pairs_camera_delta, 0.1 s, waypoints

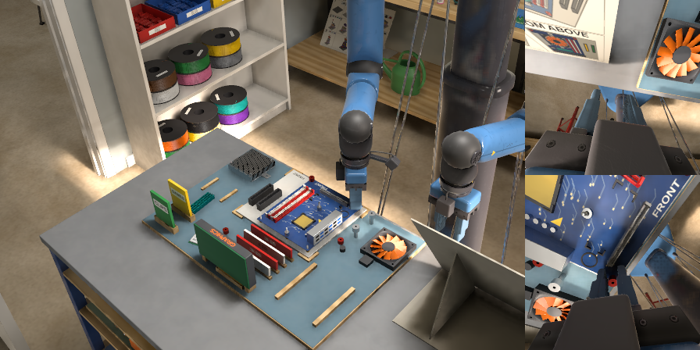R 229 64 1552, 9 78 62, 9 -63 77, 18. L 415 122 1395, 9 77 63, -71 -40 58, 38. Base. Camera 1088, -9 -77 -63

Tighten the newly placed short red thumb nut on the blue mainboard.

R: position x=+17 y=+5 z=-7 rotation rx=+0.1 ry=-0.7 rz=-0.4 grip=-1 | L: position x=-2 y=-1 z=+1 rotation rx=+0.0 ry=+0.8 rz=+0.1 | base forward=+0 left=+0 turn_left=+0.0
